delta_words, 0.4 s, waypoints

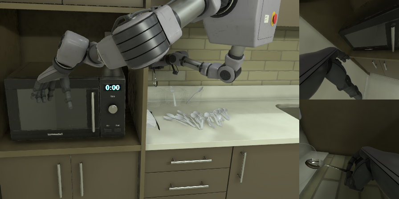R 34 341 1716, -26 52 82, -97 -19 -18, 0, tips 16 34 108, 21 51 110, 5 44 67, -12 42 59, -27 39 54. L -294 302 889, 0 100 0, 82 0 -57, 96, tips 15 12 123, 26 -105 124, 5 -106 125, -16 -106 122, -40 -102 103. Base. Camera 574, 1 30 95, 100 -4 0

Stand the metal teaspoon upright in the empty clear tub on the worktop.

R left 3 down 14 away 5 tipaway 0t502505498i500497498m500501499r500499500l500500499 L right 0 B500500500
